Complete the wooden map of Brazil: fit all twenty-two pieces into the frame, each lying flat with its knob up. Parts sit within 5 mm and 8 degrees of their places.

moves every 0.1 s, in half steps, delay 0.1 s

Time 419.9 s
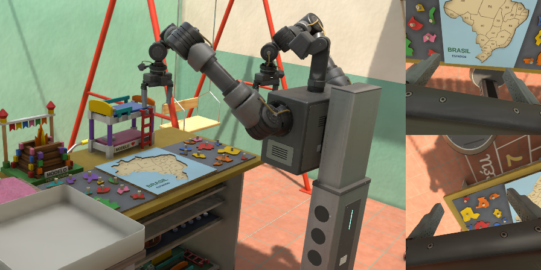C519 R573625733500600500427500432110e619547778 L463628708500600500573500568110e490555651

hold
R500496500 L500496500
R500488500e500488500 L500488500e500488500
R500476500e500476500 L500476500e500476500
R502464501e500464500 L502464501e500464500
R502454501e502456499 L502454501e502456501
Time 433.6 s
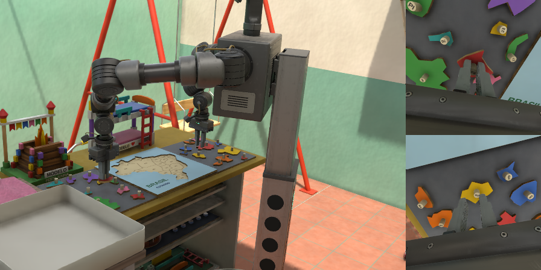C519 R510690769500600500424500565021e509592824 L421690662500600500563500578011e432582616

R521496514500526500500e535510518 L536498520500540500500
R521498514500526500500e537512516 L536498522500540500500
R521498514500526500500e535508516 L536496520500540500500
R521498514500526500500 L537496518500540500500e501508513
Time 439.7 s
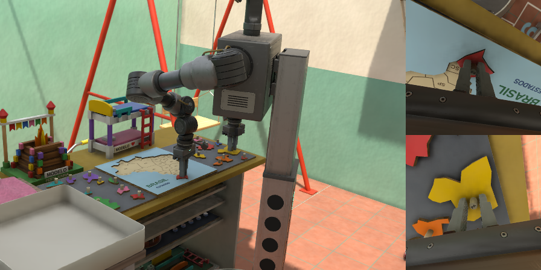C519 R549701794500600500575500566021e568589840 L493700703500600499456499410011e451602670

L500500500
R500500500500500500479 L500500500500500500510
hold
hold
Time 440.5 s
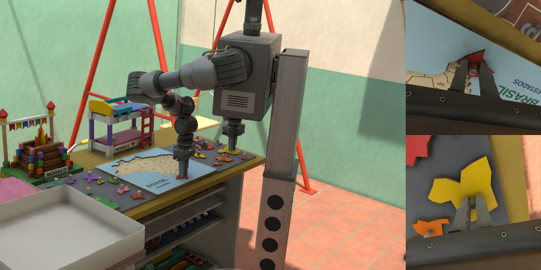C519 R549701794500600500575500566011e569588840 L493700702500600499457499410021e451601670

R497452497 L497456497
R486452490500502500500 L488458493
R470466480501506498500 L473468485500502500500
R444480469501508498500 L453482473
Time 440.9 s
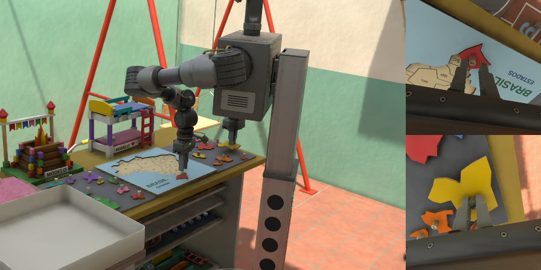C519 R547692793500600500576500565011e569586840 L492692702500600499457499410021e447595669

R421490456502510501500 L430490461
R405494446502510501500e345544485 L417494453
R401494443500510500500e334532470 L412496450501502498500
R403494443501510498500e339522459 L414496450
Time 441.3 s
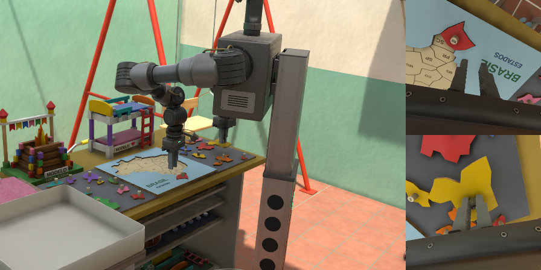C519 R531690784500600500580500561011e542593837 L478689694500600499456499410021e439591654

R403496443500510500500e356514451 L414496450
R403496443500510500500 L418496451
R403496445500510500500 L416496451
R403496443500510500500 L415498453500502500500
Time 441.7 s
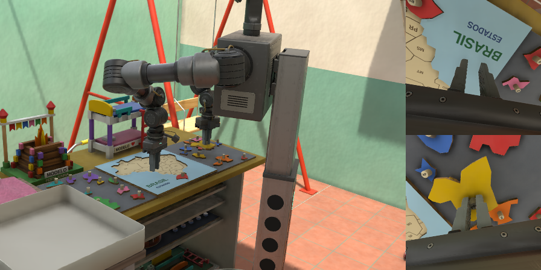C519 R512689772500600500583500555011e515595827 L461689684501600500455500411021e434586638

R403498443500510500500 L414498450e488476437
R405500444500510500500 L416500451
R405500444499510502500 L415498453
R405500446499508502500 L417500453
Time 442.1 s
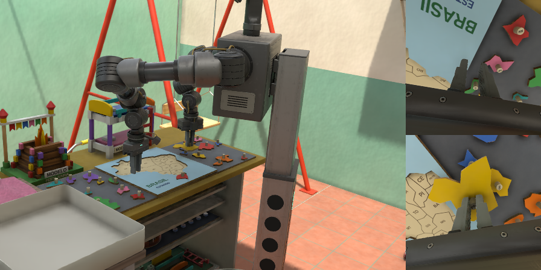C519 R492689761501600500587499549011e497595814 L443689674501600499454500411021e432582625

R403500445499508502500 L415502453501502502500
R403502443500510500500 L416504451
R403502443500510500500e442494429 L416504451
R403502443499510502500 L415502453500500500500
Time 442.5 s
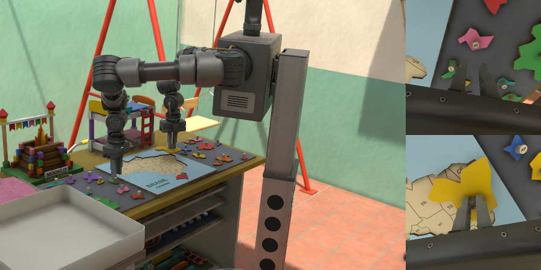C519 R472689749501600500590499543011e485595800 L426689664500600500453500412021e432581616

R403504445499510502500 L413504452e503512474
R415504453499510502500 L425504457500502500500
R435504464499508502500 L445506467
R459508477499506502500 L464508480
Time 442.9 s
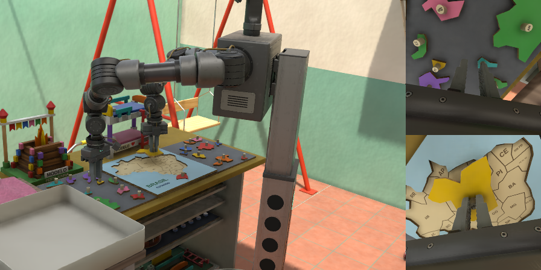C519 R454690739501600500593499537011e477595787 L410690655501600500453501412021e432582612

R480516489 L482514489
R495524497 L495520497
R500530500 L500522500
R500528500 L502520501
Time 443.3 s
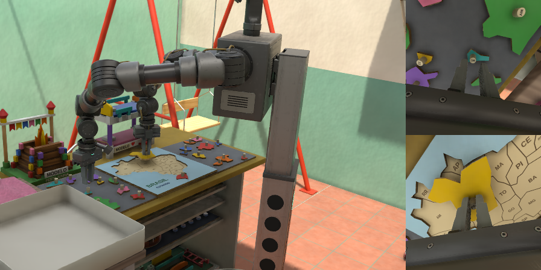C519 R450694737500600500594500535011e477598784 L407693653501600500452500412021e433585613

R500518500 L500512500
R500508500 L500506500
hold
hold
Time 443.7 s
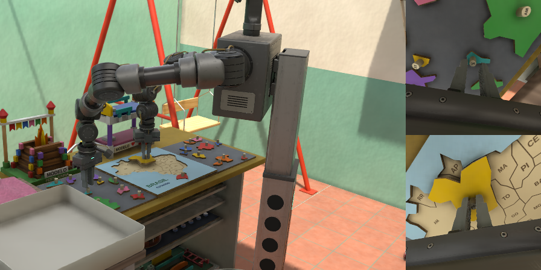C519 R450697736500600500594500535011e477600783 L407696653500600500453500412021e433587613

hold
R502500501500502500500 L502504501
R502502501 L502508501
R502504501 L502518501
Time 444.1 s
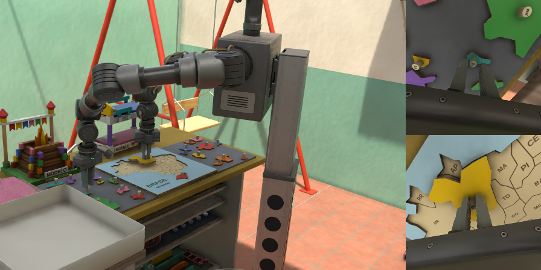C519 R450698737500600500594500534011e477600783 L407697653500600500453500412021e433587614

R500504500 L500524500
R500508500 L500524500
R500512500 L500520500
R500512500
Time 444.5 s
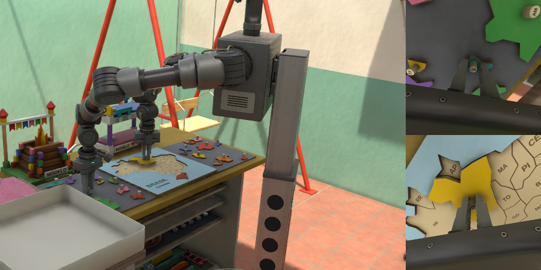C519 R450699737500600500594500534011e477601783 L407701653501600500452500412021e434591615

R500508500
hold
hold
hold
R500500500500500500510 L500500500500500500479
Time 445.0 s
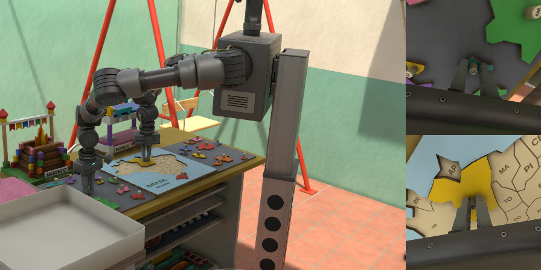C519 R450700736500600500594500534011e477602782 L407701653500600500453500412021e434591615

hold
hold
hold
hold
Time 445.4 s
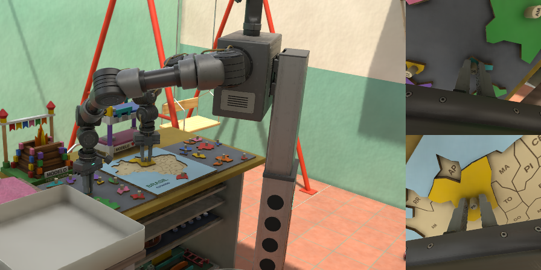C519 R450700736500600500594500534021e477602782 L407702653500600500452500412010e434591615

hold
R500494500 L500492500
R500482500 L500478500
R499468502 L502462501
R501456504 L504450501500502500500
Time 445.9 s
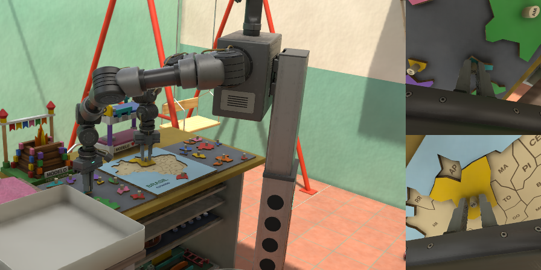C519 R450697737500600500594500534021e477600783 L407698653500600500453500412010e433588614

R509458513 L514454510500504500500
R518468526 L530466520500508500500
R530482549 L552480537500512500500
R542490569e532482567 L575488551498514499500
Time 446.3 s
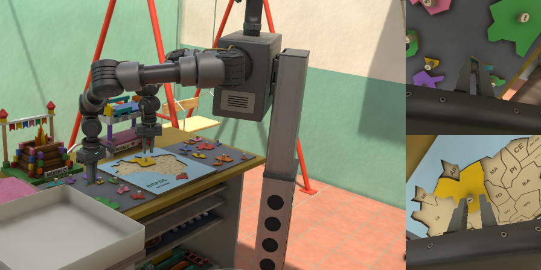C519 R453690742500600500594500534021e479596790 L412690657500600500448500415010e432583612

R549494581 L591494562498514499500
R551494586 L595494565500512500500
R553494587501498498500 L597494563501512498500e499502549
R552496584 L597496563501514498500e500502560
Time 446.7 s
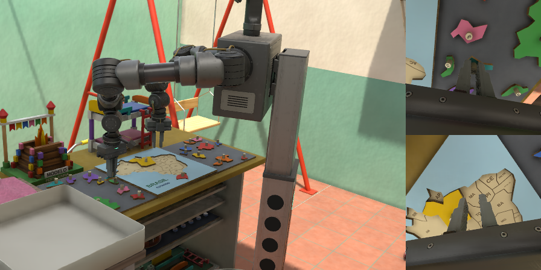C519 R463689759500600500594500535021e489593806 L431689669500600500441500420010e432583620

R550496584 L595498563501514498500
R550498586 L593498562500514500500
R550498586 L593498562500514500500
R550500584 L595498563500514500500
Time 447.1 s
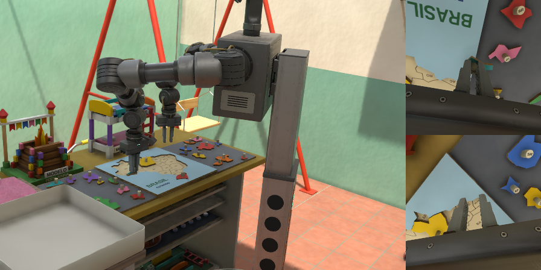C519 R473689776500600500594500535021e503590820 L450689682500600500433500426010e433585634

R552500584 L595500565501512498500
R552502584500498500500e578484550 L593500562500512500500
R552502584e581482546 L593502562500514500500
R550502584e578482540 L593502562500514500500
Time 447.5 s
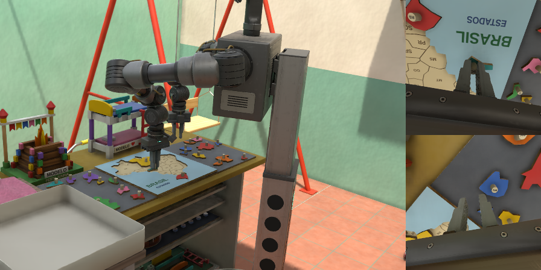C519 R484689793500600500593500536021e519588831 L469689695500600500426500432010e438589652

R550504584 L595504563501514498500
R550504586 L595504563500514500500
R546504576 L584504556500512500500
R534504557 L563506542500512500500
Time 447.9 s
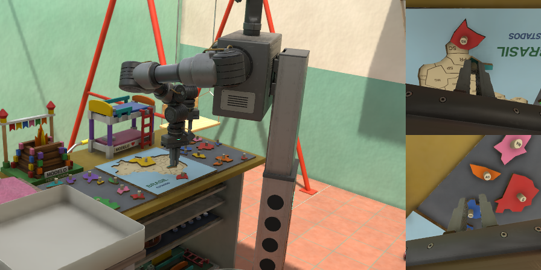C519 R494690810500600500593500536021e535585837 L488690707500600499420500440010e448593671

R522510535 L539510525500510500500
R510516517 L520518511
R503522505502498501500 L507526504
R500522500 L499532502
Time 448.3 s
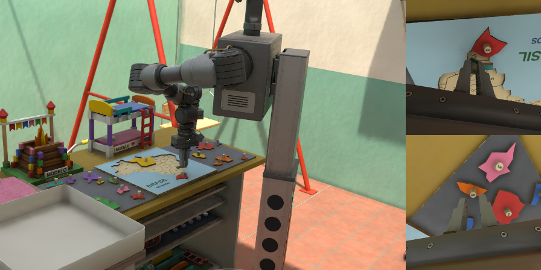C519 R497693815500600500593500536021e539586838 L493693711500600499418500443010e453597676

R500518500 L500528500
R500512500 L500518500
R500506500 L501508498
hold
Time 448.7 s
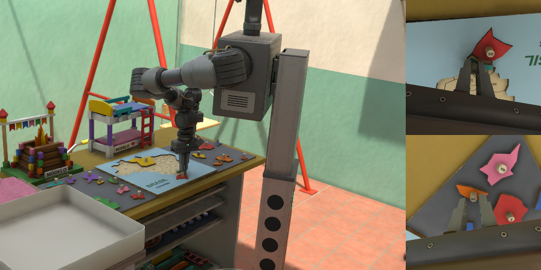C519 R497696815500600500593500537021e538587838 L493697711500600499418500443010e453600675

hold
R501500498
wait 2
R500502500 L500500500500502500500
R500508500 L499502502
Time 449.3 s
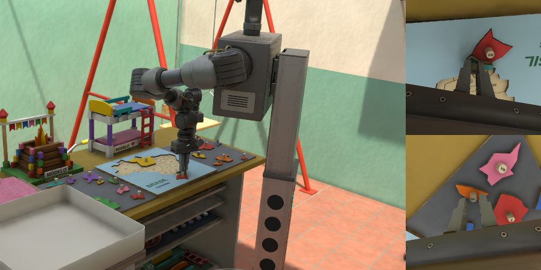C519 R497696815500600500593500537021e538588838 L493697711500600499417500444010e453600675

R500518500 L499504502
R500526500 L500506500
R500524500 L498510499
R500518500 L498512499
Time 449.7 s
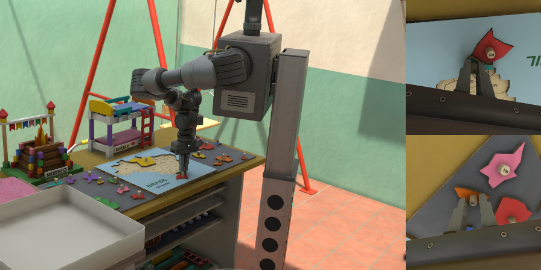C519 R497700815500600500593500537021e537590837 L493699711500600499417500444010e454601675

L501512498
R501502498 L502508499
hold
hold
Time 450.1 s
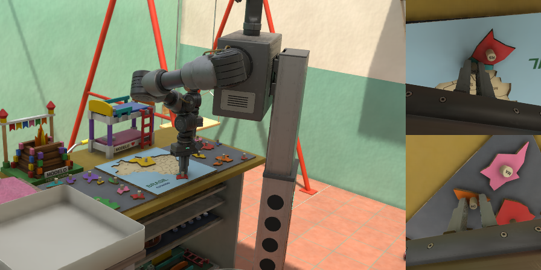C519 R497702815500600500593500537021e537591837 L493700711500600499417500444010e454602675

hold
R500500500500500500479 L500500500500500500511
hold
hold
hold
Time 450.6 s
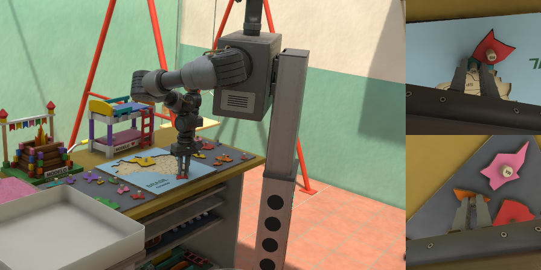C519 R497702815500600500593500537011e537591837 L493700711500600499417500444021e454602675

R500492500 L500492500
R500478500 L500482500
R499462498 L499468498
R497450495 L499458496
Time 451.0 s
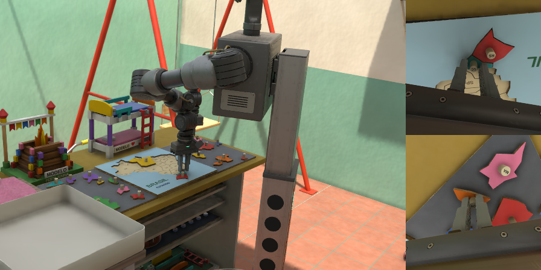C519 R497698815500600500593500537011e538589838 L493697711500600499417500444021e453600675

R494452484501496498500 L490458489500502500500
R482464466501490498500e474482497 L479468478500504500500
R468480442501486498500e447492488 L463482459500504500500
R453490419500484500500e426506476 L447490442500504500500
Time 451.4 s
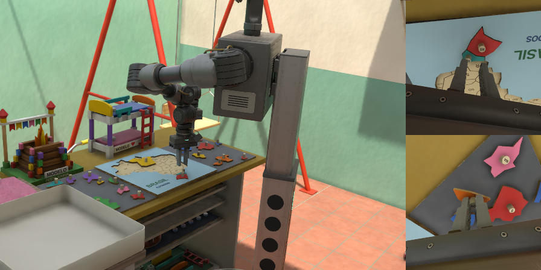C519 R494690809500600501591500542011e534585837 L489690707500600500416500446021e449594671

R445494403498484499500e408514463 L438494430501506498500
R442496398500484500500e404514458 L435496427501506498500
R443496396500484500500e402516449 L435496425500506500500
R445496396500484500500e402516441 L435496427
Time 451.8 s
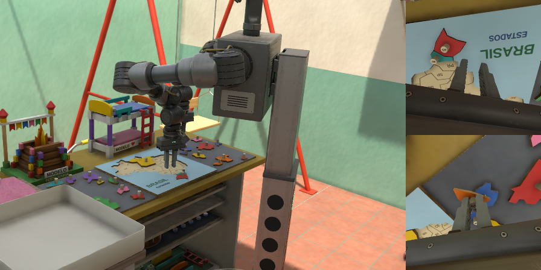C519 R482689789500600501585499552011e515588829 L477689693501600500414501449021e439591654

R445496396500484500500e404510435 L434496429500504500500
R444496398500484500500 L436498429500506500500
R443496396500484500500 L435498427500506500500
R444498398500484500500 L435498427500506500500
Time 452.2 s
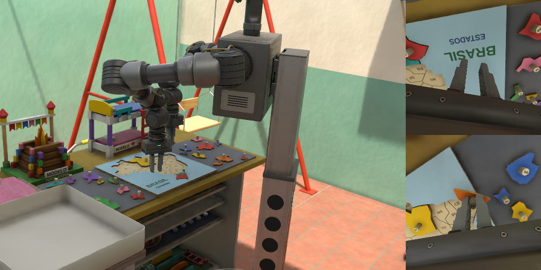C519 R471689768501600501579499561011e496590814 L463689678500600500412500452021e434587636

R444498398499484502500 L437498427
R444498398499484502500 L437498427500504500500
R444500398500484500500 L436500429500506500500
R444500398500484500500e440500401 L436500429500506500500
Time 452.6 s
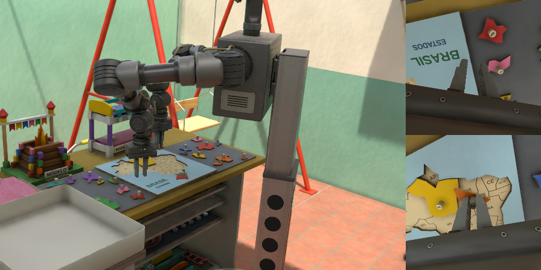C519 R460689747500600501572499570011e482593796 L451688664501600500411501455021e432584617

R444500398500484500500 L435502427500506500500
R444502400500484500500 L437502427
R444502398500484500500 L434502429499504502500
R444502398499484502500 L436502429499506502500e514494431
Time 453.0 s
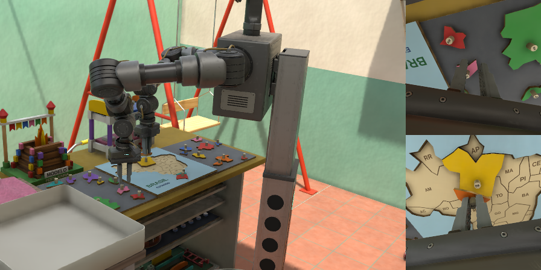C519 R448689727501600501563499578011e472593774 L437689649501600500409501458021e434581601

R444502398499484502500 L436504429500506500500e518504434
R444504398499484502500 L437504427500504500500e517502443
R450502410499484502500 L443504435500504500500e513496458
R463504430499486502500 L457504451499504502500e509498473
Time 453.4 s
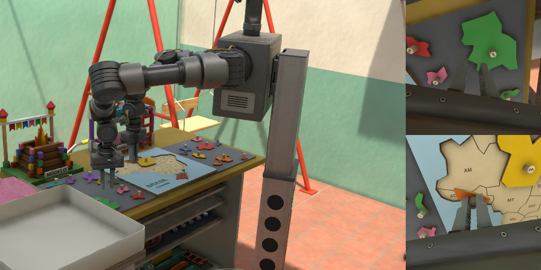C519 R438690706500600501554499584011e468593751 L425690635501600500408501462021e437581589

R476510458500488500500 L473508470499504502500
R489516480 L487514488
R497526495 L497522497
R500532500 L500522500
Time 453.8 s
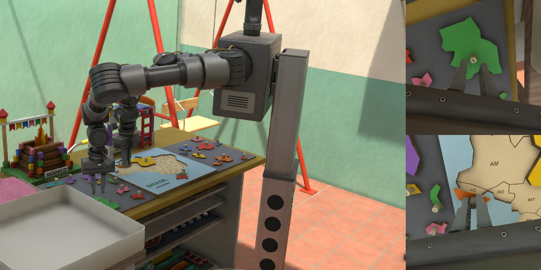C519 R434693700500600501549499587011e468595741 L421693630500600500407500463021e438583588

R500530500 L500520500
R501520498 L500514500
R500508500
hold
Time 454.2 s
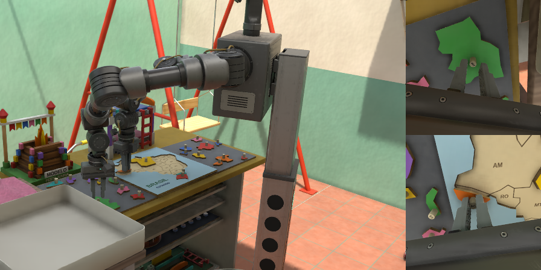C519 R434697700500600501549499587011e469598740 L421696630500600500407500463021e438585588

hold
hold
R500500500500498500500 L500504500
L500508500
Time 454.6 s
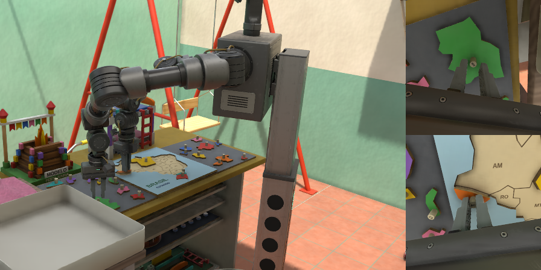C519 R434697701500600501549499587011e469598740 L421696630500600500407500463021e438585588

R500502500 L502518501
R500504500 L502524501
R502508501 L500526500
R500510500 L498518501e504522501
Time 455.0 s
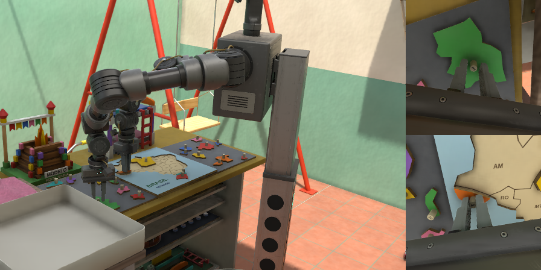C519 R434698701500600501549499587011e470599739 L421700630500600500407500463021e438588589

R500510500 L500510500e502512501
Le500504500
R502504501
hold
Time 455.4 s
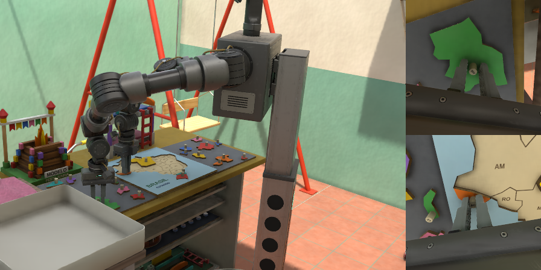C519 R434700700500600501549499587011e470600739 L421702630500600500407500463021e439589589

hold
hold
R500500500500500500510 L500500500500500500479
hold
hold
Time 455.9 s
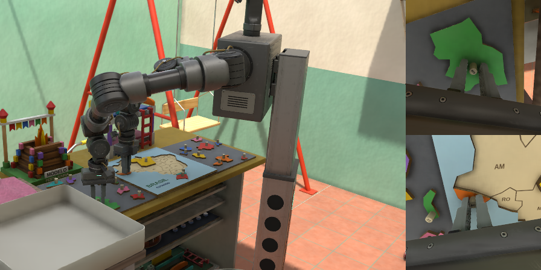C519 R434700700500600501549499587020e470600739 L421702630500600500407500463021e439589589

hold
hold
hold
R500498500 L500498500
R500488500 L500486500
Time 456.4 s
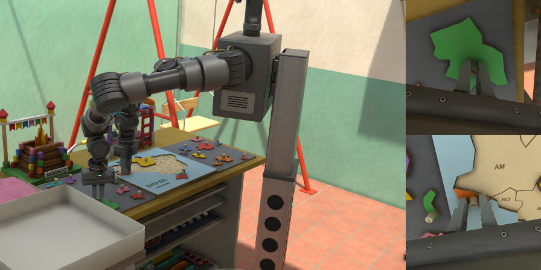C519 R434700700500600501549499587021e470600739 L421702630500600500407500463011e439589589

R500476500 L500470500
R501464502500498500500 L501454504500498500500
R506458508 L502448509499494498500
R517466523500492500500 L503458526500484500500
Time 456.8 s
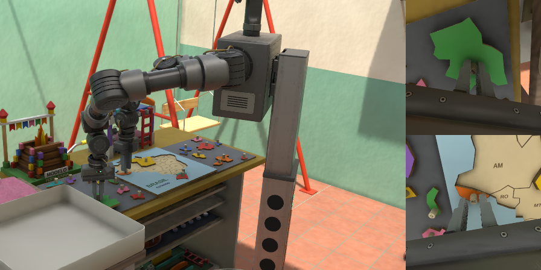C519 R434694701500600501548499588021e468596742 L421695631500600500407500462011e438584588

R530476541500488500500 L507474545500474500500
R549486565500484500500e500480591 L509486573500466500500
R563490583500484500500e506482607 L512490596501462498500
R571494591498484499500e515488614 L515492607500462500500
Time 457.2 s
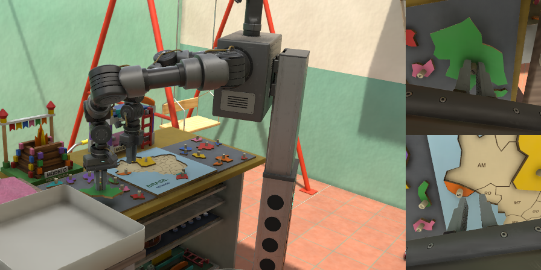C519 R442690710499600501540499592021e468592759 L422690641500600500416500445011e436584596

R575496592499484498500e522490611 L515494606498464499500
R573496592501482498500 L513494605500464500500
R571496589501482498500 L513496605500464500500
R573496592500482500500 L513496605500462500500
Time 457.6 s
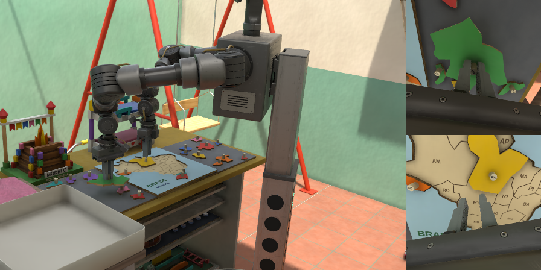C519 R456689729500600501529500596021e474590781 L425689663501600500433500426011e433588614

R573498592500484500500 L515498606500462500500
R573500592500484500500 L515498607502462501500
R573502592501484498500 L515500606500464500500
R573504590501482498500e562490587 L513500605500464500500
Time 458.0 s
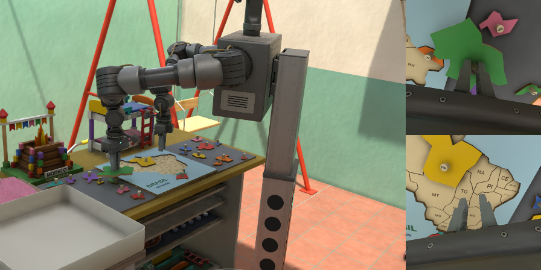C519 R471689748499600500518500598021e484589801 L428689685501600500455501411011e434592634

R571504589501482498500e568488586 L513502605499462502500
R571504591500484500500e578488587 L513504605499462502500
R569504589500484500500 L514506601500464500500
R558506571500484500500 L511504584502466501500
